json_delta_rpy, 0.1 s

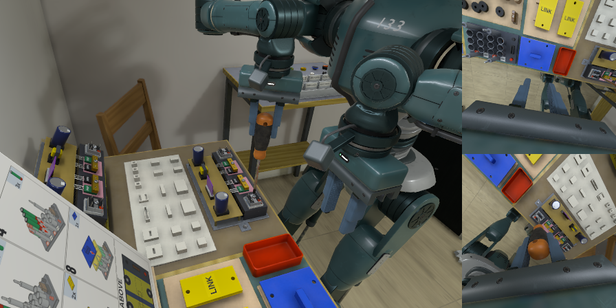R 343 41 231, 0 -1 -100, 87 -49 1, 32. L 329 275 216, 0 0 -100, 0 -100 0, 34. Base. Camera 609 520 534, -32 -76 -56, -94 35 6

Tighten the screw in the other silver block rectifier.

{"right": {"position": {"x": -0.1, "y": 0.3, "z": 0.0}, "rotation": {"roll": 0.0, "pitch": 0.0, "yaw": 5.8}, "grip": 0.18}}
